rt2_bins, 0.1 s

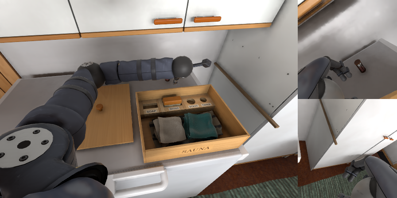R 436 -296 233, 0 0 -100, 100 0 0, 32, tips 15 23 124, 24 70 125, 6 71 125, -10 40 66, -21 39 60. L 630 285 144, 27 12 -95, -65 -71 -27, 42, tips 16 -18 125, 24 -75 126, 6 -75 125, -10 -40 64, -22 -40 57. Base. Head 37 45. Camera 117 49 545, 57 43 -71, 60 -80 0

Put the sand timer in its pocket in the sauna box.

0 128 128 128 128 128 128 168 128 128 128 128 128 128 128 128 128 128 128 128 128 128 128 143 139 124 123 125 128 144 128 128 128 128 128 128 128 128 128 128 128 128 128 128 128 128 128 128 128 128
